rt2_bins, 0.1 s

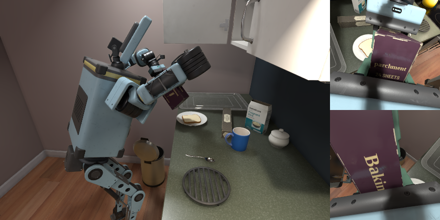R 384 -83 1133, -17 64 -75, 97 25 -1, 49. L 376 -55 1166, 17 -73 -67, -97 -24 1, 51. Camera -198 -950 1475, 48 77 -42, 84 -54 -2

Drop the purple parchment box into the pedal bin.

0 128 128 128 128 128 127 148 128 128 128 128 128 128 148
